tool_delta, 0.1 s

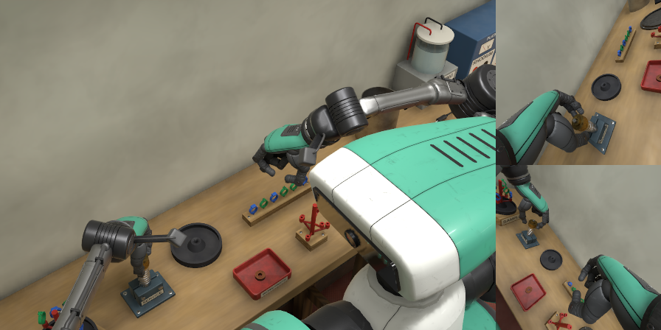R 57 788 769, 0 100 0, -86 0 50, 10, tips 18 29 106, 17 65 108, 6 44 75, -10 40 66, -21 39 59. L -206 897 663, 0 100 0, 5 0 -100, 34, tips 15 -22 124, 24 -70 126, 6 -71 125, -10 -41 60, -22 -41 53. Base. Camera 1020, 0 70 72, 100 1 0

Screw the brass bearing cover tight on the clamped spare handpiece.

R500500500500500500499t500500500i500500500m500500500r500500500l500499499 L500500500499500456499t500500500i499500500m500500500r500500502l501501502 B500500500
